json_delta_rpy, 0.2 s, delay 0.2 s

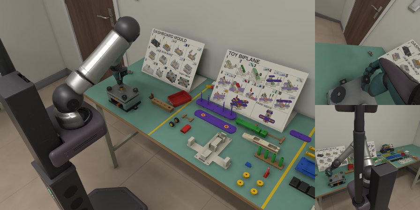R 489 278 103, 3 3 -100, 75 66 4, 21, tips 16 28 124, 24 62 125, 7 64 126, -10 41 58, -22 41 53. Base. Camera -232 -829 941, 52 58 -63, 69 -72 -8

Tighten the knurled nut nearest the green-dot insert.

{"arm": {"position": {"x": -0.3, "y": 0.6, "z": -0.1}, "rotation": {"roll": -0.1, "pitch": -0.2, "yaw": -10.9}, "grip": 0.05, "thumb": {"thumb_x": -0.4, "thumb_y": 1.4, "thumb_z": -0.6}, "middle": {"middle_x": -0.2, "middle_y": -1.2, "middle_z": -0.3}, "ring": {"ring_x": 0.1, "ring_y": 0.9, "ring_z": -1.8}, "little": {"little_x": -0.2, "little_y": 0.7, "little_z": -1.1}}}
